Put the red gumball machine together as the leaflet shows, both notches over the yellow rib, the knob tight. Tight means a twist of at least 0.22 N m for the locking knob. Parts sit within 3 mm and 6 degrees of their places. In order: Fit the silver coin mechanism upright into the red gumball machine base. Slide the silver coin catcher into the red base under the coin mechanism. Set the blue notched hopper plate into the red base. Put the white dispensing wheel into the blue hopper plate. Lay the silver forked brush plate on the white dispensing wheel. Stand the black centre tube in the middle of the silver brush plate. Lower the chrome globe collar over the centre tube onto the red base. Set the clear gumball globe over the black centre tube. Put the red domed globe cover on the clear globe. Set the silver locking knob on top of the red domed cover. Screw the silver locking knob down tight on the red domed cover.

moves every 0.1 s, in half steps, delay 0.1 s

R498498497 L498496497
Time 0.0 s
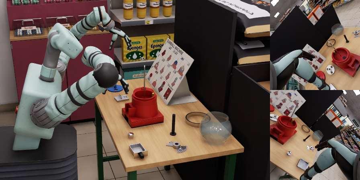C524 R477685654500600500599500515081t513490603i518589604m503590605e472633579 L480663742500600500401500486081t513510603i518411604m503410605e411660780

hold
R496500498503502505500
R491502496507506512500
R485504495512508519500e502510485
R481506495514512527500e502512477
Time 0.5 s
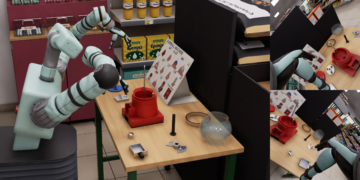C524 R476686654496600502599504513081t513490603i518589604m503590605e473635578 L480663742500600500401500485081t513510603i518411604m503410605e411660780

R476506496519516535500e505520474
R472504496523520542500e508526467
R467500497527526551500e506530461
R462492500531532558500e503532456
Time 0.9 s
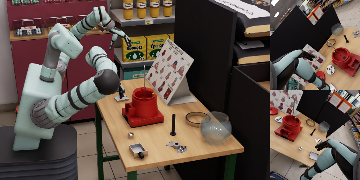C524 R470687654472594518596528503081t513490603i518589604m503590605e473638572 L480663742500600500401500486081t513510603i518411604m503410605e411660780

R459482502534538566500e500536451
R463466504536544574500e496538448
R468450506539550582500e491540444
R480432505538556589500e485538441
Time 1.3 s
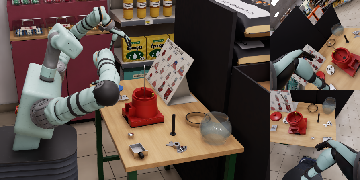C524 R461683657442563551570571491081t513490603i518589604m503590605e473645562 L480663742500600500401500486081t513510603i518411604m503410605e411661780

R495418503539560598500e480540442
R515406498539564605500e477544439
R539396488538566611500e469542439
R561394474536566616500e462536441
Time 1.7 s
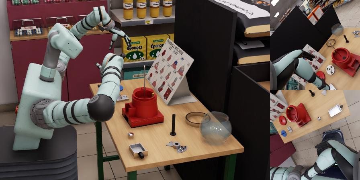C524 R460664659452501588502600500081t513490603i518589604m503590605e468653549 L480663742500600500401500486081t513510603i518411604m503410605e411660780

R585398459538566622500
R604408443540564626500
R616426426538560627500
R621446411541558627500
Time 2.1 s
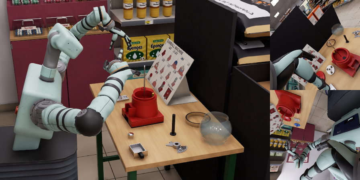C524 R481641651520461590433561542081t513490603i518589604m503590605e458659536 L480663741500600500401500486081t513510603i518411604m503410605e411660780

R617468400543558624500
R607490395544556616500
R592510394542556610500
R574530396539554605500
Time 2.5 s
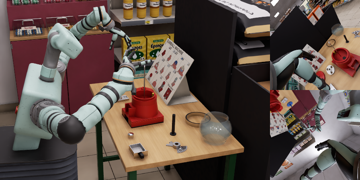C524 R508635629581489558442475577081t513490603i518589604m503590605e444660528 L480663741500600500401500486081t513510603i518411604m503410605e411660780

R554546401539552601500
R533556409535550596500
R512564420532546591500e456482497
R493564431530542583500
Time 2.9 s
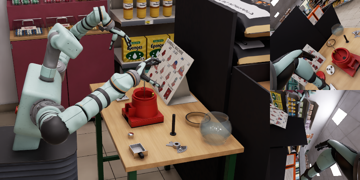C524 R521647607585544528511432573081t513490603i518589604m503590605e433658525 L480663741500600500401500485081t513510603i518411604m503410605e411661780

R478562445526538576500
R467556457519534568500
R460554466512530561500
R456546475506524552500e481482507 L498498501
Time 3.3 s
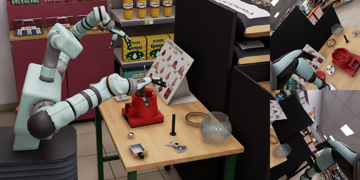C524 R517662594555581520567443548081t513490603i518589604m503590605e423653525 L480663741500600500401500485081t513510603i518411604m503410605e412661780

R455538481501520544500
R458530486500516538500
R466522490499512529500
R475514494498508520500
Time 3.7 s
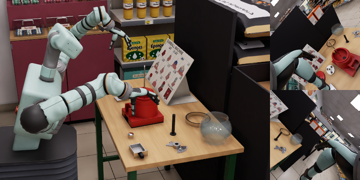C524 R507672589527595516589469534081t513490603i518589604m503590605e418649527 L480663742500600500401500485081t513510603i518411604m503410605e411661780

R483506496500504512500
R492502498
hold
hold
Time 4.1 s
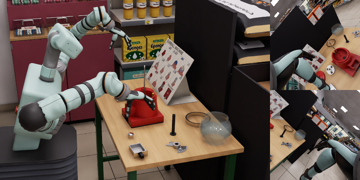C524 R503675588518597515593478530081t513490603i518589604m503590605e417648527 L480663742500600500401500485081t513510603i518411604m503411605e411661780

hold
hold
R496496498
R494494499
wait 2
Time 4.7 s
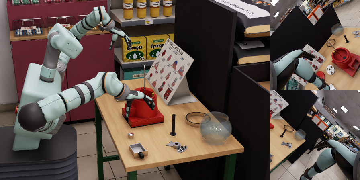C524 R503675588518597515593478530081t513490603i518589604m503590605e417648528 L480663742500600500401500485081t513510603i518411604m503410605e411661780

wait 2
Li499500500m500511500
Li497500500m500533492
Li496500500m501548473
Li496500500m502539461
Lm502520466
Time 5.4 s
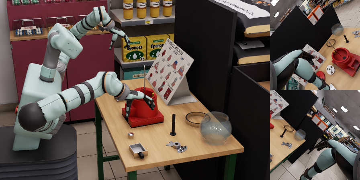C524 R503675588518597515593478530081t513490603i518589604m503590605e417648528 L480663742500600500401500485071t513510603i515411604m503444597e411661780

hold
hold
hold
L506514510500508500500t500496501i500505501
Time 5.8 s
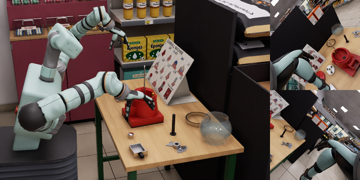C524 R503675588518597515593478530081t513490603i518589604m503590605e417648528 L480663742500600500401500485060t513510603i513412604m505463563e411661780

L516534523499518503500
L525554536499526506500t500495501i500505501
L532566544498532508500t500494500i500501499
L534572547500536507500t500495500i500499499
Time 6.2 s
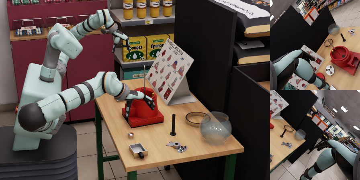C524 R503675588518597515593478530081t513490603i518589604m503590605e417648528 L484671746497600500400497498052t513506604i513420607m505464563e408663782

L533578550499538506500i500498498
L524582551500540504500
L514586550502544503500
L499588548503546501500e498546508
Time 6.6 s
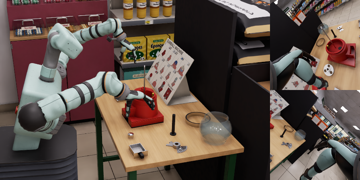C524 R503675588518597515593478530081t513490603i518589604m503590605e417648528 L491688757492600500404492526046t513501604i513422606m505464563e407670783

L486588546502546499500e489550509
L479588546501544497500e488554507
L476590545500544496500
L476590545499546494500
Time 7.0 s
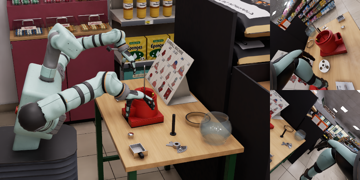C524 R503674588518597515593478530081t513490603i518589604m503590605e417648528 L490708768493600503418493557047t513501604i513420605m505464563e404680785

L478588544497546495500
L479590539497544495500
L484588531497542495500
L490572518499534498500
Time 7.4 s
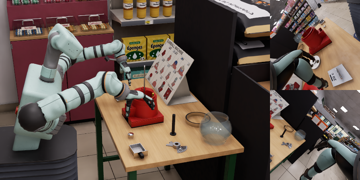C524 R503674589518597515593478530081t513490603i518589604m503590605e417648528 L485729778499600501442498582047t513501604i513420605m505464563e404695785

L495550508500526500500
L497524502
hold
hold
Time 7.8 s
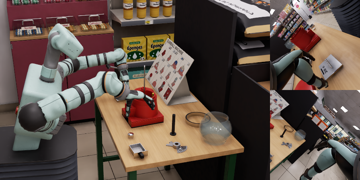C524 R503675589518597515593478530081t513490603i518589604m503590605e417648528 L484741781500600499459501591047t513501604i513420605m505464563e408703783

hold
L499496498
hold
L499494498
hold
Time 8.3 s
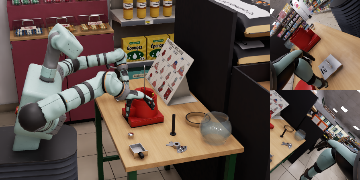C524 R503675589518597515593478530081t513490603i518589604m503590605e417648528 L484741780500600500459500591047t513501604i513420605m505464563e408703783

L496494498
hold
hold
hold
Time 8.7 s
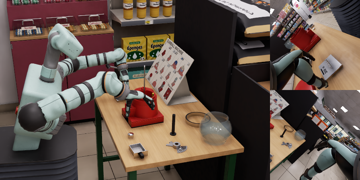C524 R503674588518597515593478530081t513490603i518589604m503590605e417648528 L484741780500600500459500591047t513501604i513420605m505464563e407703783

L503512498500502500500
L506528499500504500500
L506534499
L503532498
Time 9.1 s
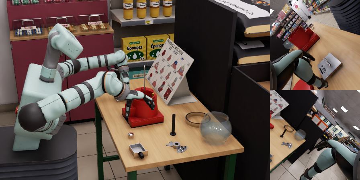C524 R503675588518597515593478530081t513490603i518589604m503590605e417648528 L485745780500600500460500592047t513501604i513420605m505464563e409705783

L501526497
L499522498
L497510499
L497502499
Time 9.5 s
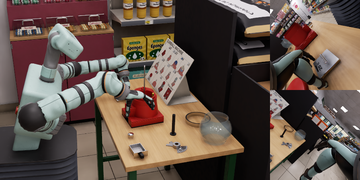C524 R503674589518597515593478530081t513490603i518589604m503590605e417648528 L486751780500600500460500592047t513501604i513420605m505464563e410709781

hold
hold
Lt500496500i500505500
Lt500494500i500507500
Lt500494500i500507500
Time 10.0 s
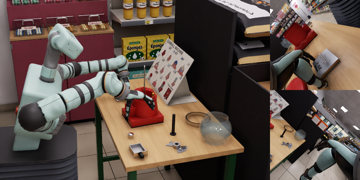C524 R503675588518597515593478530081t513490603i518589604m503590605e417648528 L486752780500600500460500592044t513500604i513423605m505464563e410709781

Lt500495500i500502500
Lt500495500
Lt500496500
Lt500496500
Lt500499500i500504500
Lt500496500i500508500m500500498
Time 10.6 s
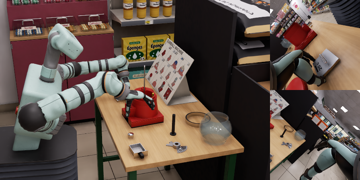C524 R503674589518597515593478530081t513490603i518589604m503590605e417648528 L486752780500600500460500592035t513493604i513426605m505464563e410709781

Lt500495500i500509500m500500497
L497492499t500493500i500509500
L494478499498500504500t500492500m500500497
L490464495496500509500m500500497
L482454490494500513500
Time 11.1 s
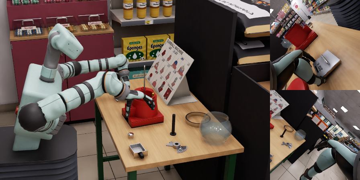C524 R503674589518597515593478530081t513490603i518589604m503590605e417648528 L485749780498600499460500592034t513493604i512429605m505463559e410708782

L474450488493500516500m500500497
L467456485493500516500
L462464484492500514500
L455474481494500513500m500499498
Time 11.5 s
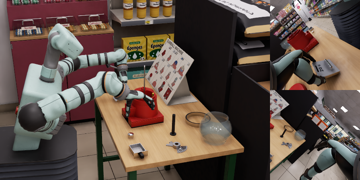C524 R503674588518597515593478530081t513490603i518589604m503590605e417648528 L479740777487599495460500592034t512493605i512429605m506463556e409701784

L452484480496500509500
L455494481
L461500482498502504500
L475500490
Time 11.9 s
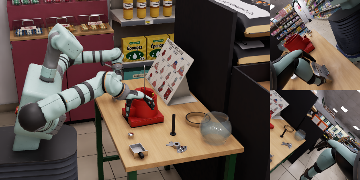C524 R503674588518597515593478530081t513490603i518589604m503590605e417648528 L470738773482598493460499592035t512493605i512429605m506462554e401695785

L491498496498500501500
hold
hold
L497480499t501490499i501509500
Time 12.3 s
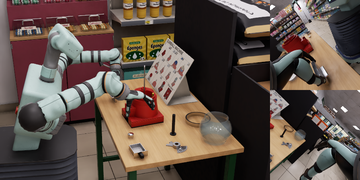C524 R503675588518597515593478530081t513490603i518589604m503590605e417648528 L468738772481598492461500592035t512493605i512429605m506462554e398694786

L496460498501498497500t501487499i501512500
L493444485504494491500t501486499i501513499m500500499
L489438474506488487500i501514499
L487444468508488486500
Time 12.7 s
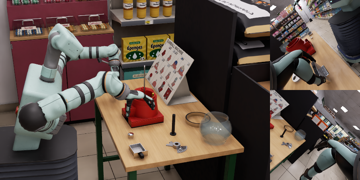C524 R503675589518597515593478530081t513490603i518589604m503590605e417648528 L468731771484598493459500591034t513492604i512428605m506462554e396689786

L488458472507490489500
L492476484503494493500
R499498498
hold
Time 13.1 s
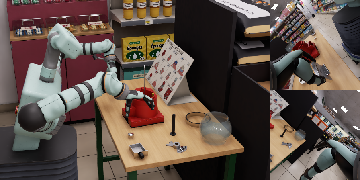C524 R503674588518597515593478530081t513490603i518589604m503590605e417648528 L466723766493600497452499588034t513492605i512429605m506462553e388686786

L497496499
hold
hold
L496496498
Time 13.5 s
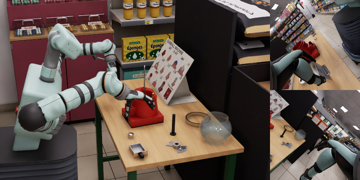C524 R503674588518597515593478530081t513490603i518589604m503590605e417648528 L466723766493600496452500588034t513492605i512429605m506462553e388686786

L494496499
hold
hold
hold
R496492498e503490501 L498488497e503496501
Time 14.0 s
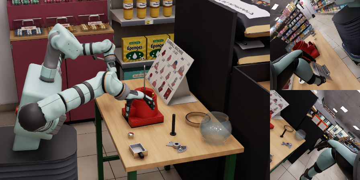C524 R503674588518597515593478530081t513490603i518589604m503590605e417648528 L466723766493600496452500588034t513492605i512429605m506462553e388687786

R493476497e497470502 L496474498e502482499
R491458496e496454500 L494458499501500497500e499462498
R491448496e501450497 L493446497e499450498
R495442496501500497500e509456495 L493440497e501444497
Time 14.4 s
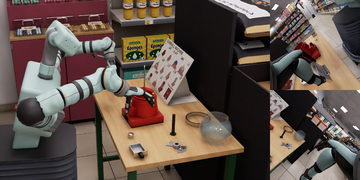C524 R502669588518597515593478530081t513490603i518589604m503590605e415642528 L466718766493600497452500588034t513492605i512429605m506462553e387683786

R499452498e514464492 L497448499e503450498
R502458499500500500500e517470490 L500454500e503456498
R502460499e522480486 L501458497e503458498
R499462498e539510479 L499458498e503462498
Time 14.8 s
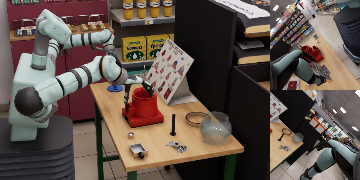C524 R502658588518597515593478530081t513490603i518589604m503590605e417633527 L465707766494600497452500588034t513492605i512429605m506462553e387671785

R500468496e554542474 L499464498500500500500e505468497
R502484496500500500500e544532484 L499480498e507480496
R502498496501502502500e518512496 L499494498501500502500
Re507506500
